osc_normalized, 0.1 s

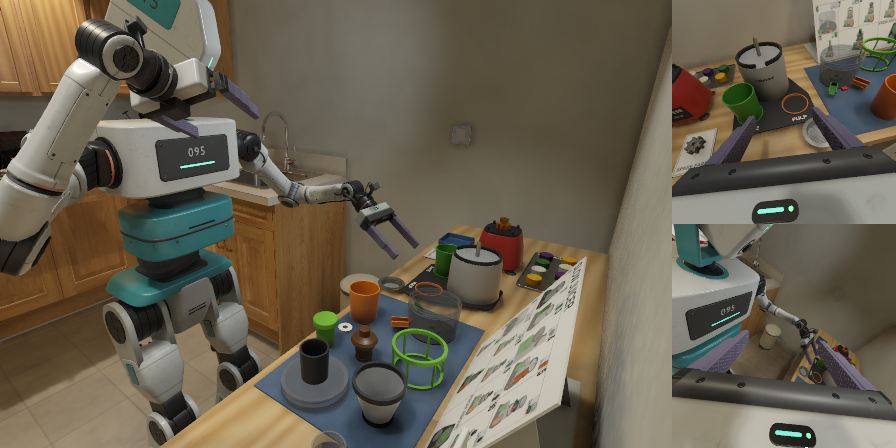R 331 -65 484, -24 88 -41, 88 38 29, 128. L 548 402 98, 82 -14 -56, -17 -99 0, 104. Base. Camera 938 -573 531, -52 79 -33, 83 55 1

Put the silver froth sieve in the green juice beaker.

[0.000, 0.000, 0.000, 0.000, 0.000, 0.000, -1.00, -0.044, -0.115, -0.069, 0.000, 0.000, 0.000, -0.63, 0.000, 0.000, 0.000]
